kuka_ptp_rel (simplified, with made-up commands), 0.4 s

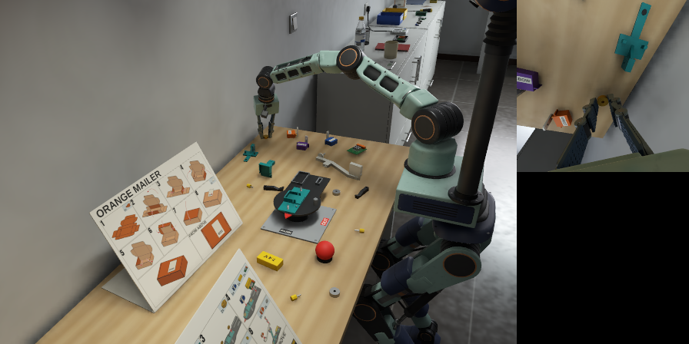R joints 34 70 40 51 -55 62 -120, 710 -269 51, 15 -23 -96, 82 57 -1, 24. Torso joints 288. Base. Camera -34 1289 865, 39 -77 -50, -90 -43 -4

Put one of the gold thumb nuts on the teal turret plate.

PTP_REL {A1 4.22, A2 -11.60, A3 3.73, A4 23.09, A5 -1.34, A6 -4.91, A7 5.23}
GRIP(0.0)
